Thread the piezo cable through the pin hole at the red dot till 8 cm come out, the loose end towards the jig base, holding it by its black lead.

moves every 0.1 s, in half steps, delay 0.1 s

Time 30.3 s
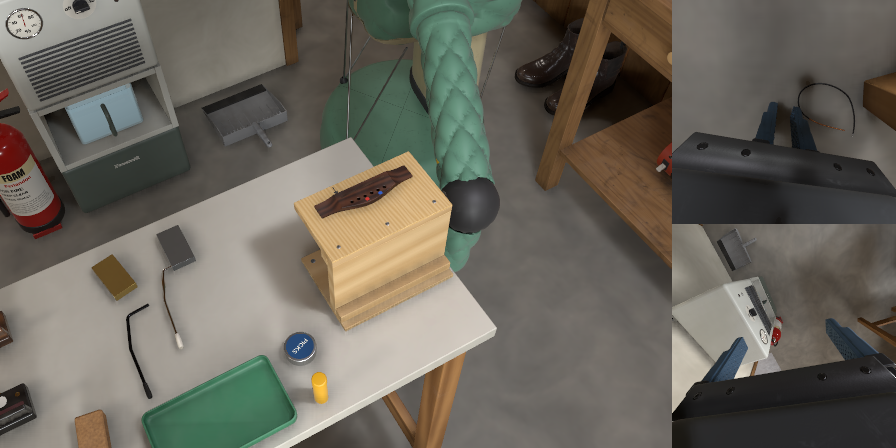C554 R362684587500600500536500407110e383676703 L530958477500600500400500502020e559781466

hold
L500496500
hold
L497498499
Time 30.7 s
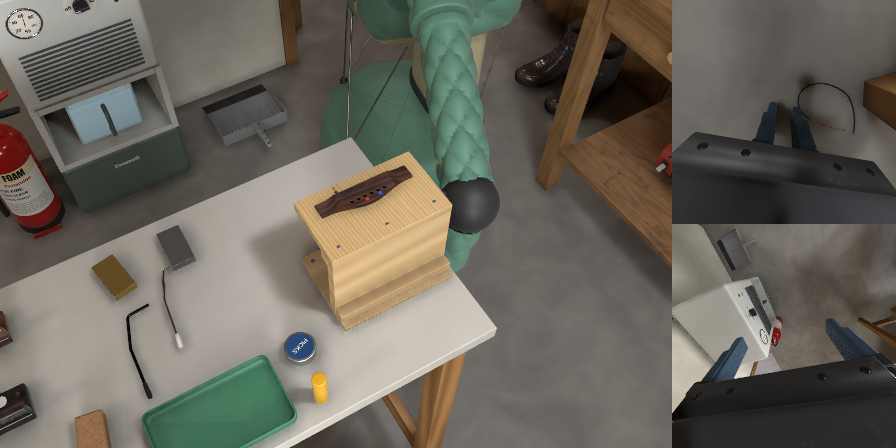C554 R362684587500600500536500407110e383676703 L530958477500600500400500502020e559781466

L496502498
L493504497500502500500
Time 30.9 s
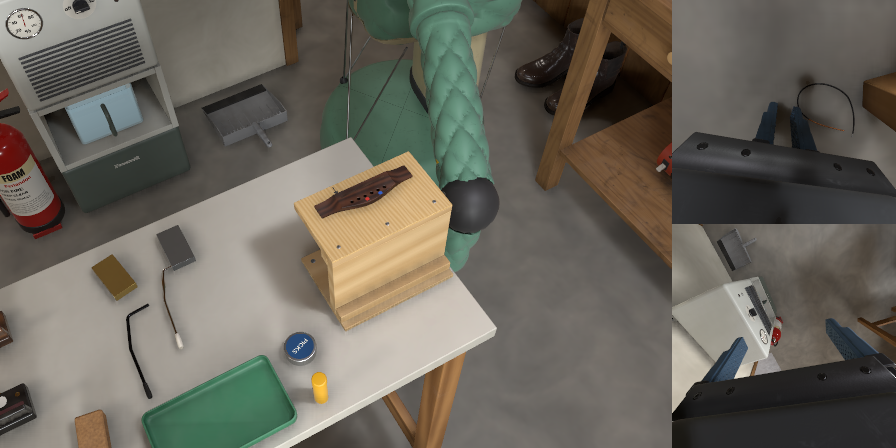C554 R362684587500600500536500407110e383676703 L529959476500600500400500502020e558781466

L492504495
L492504495500502500500
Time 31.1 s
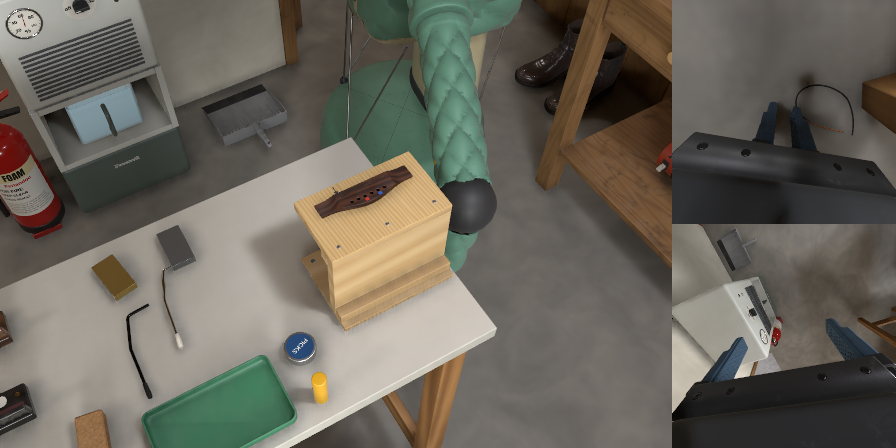C554 R362684587500600500536500407110e383676703 L529960476500600500400500503020e556782466

L493504497500504500500
L493504497
